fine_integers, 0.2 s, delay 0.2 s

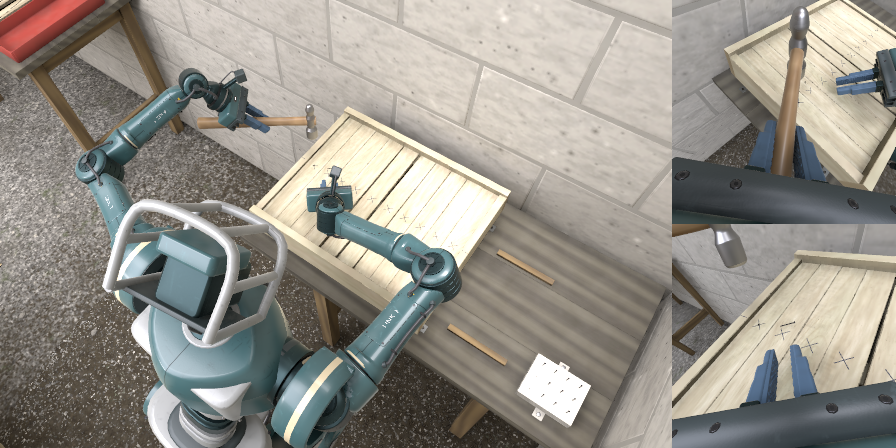R 517 135 159, 63 54 -55, 65 -76 -1, 16. L 521 343 257, 42 -56 -71, -81 -58 -2, 20. Base. Camera -71 -399 1287, 38 34 -86, 60 -80 -5
51698,13539,15859,-23533,-8601,-12659,1641,52079,34323,25651,23401,-12083,9710,2050,0,0,0

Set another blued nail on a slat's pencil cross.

50681,12843,16671,-22836,-8520,-13522,1641,52081,34323,25820,23311,-12041,9845,0,0,6,1
